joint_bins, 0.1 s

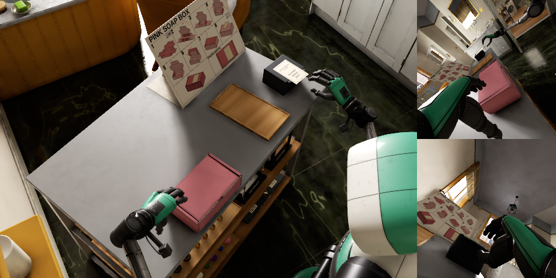R joints 11 14 52 82 118 -48 -101, 500 -584 824, 93 -9 -36, 36 -4 93, 36, tips 15 21 124, 21 73 125, 4 73 125, -13 73 122, -28 75 109. L joints 71 46 -59 80 115 -67 -71, 575 136 840, 8 -26 -96, -2 96 -26, 96, tips 15 12 123, 21 -106 124, 4 -106 126, -12 -106 121, -28 -101 104. Torso joints 178. Base. Camera 172 475 1904, 36 -47 -81, -80 -60 -1

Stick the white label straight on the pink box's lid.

132 130 127 122 128 127 125 97 128 128 128 128 128 128 128 128 128 128 128 128 128 128 128 128 126 129 124 130 126 125 255 128 128 128 128 128 128 128 128 128 128 128 128 128 128 128 128 128 128 128
